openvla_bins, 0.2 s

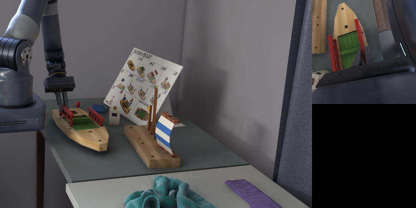R -355 13 1938, 22 93 -30, -88 7 -46, 11. Base. Camera 689, 8 -96 -28

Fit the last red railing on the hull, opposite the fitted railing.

128 130 129 128 128 128 0 128 128 128
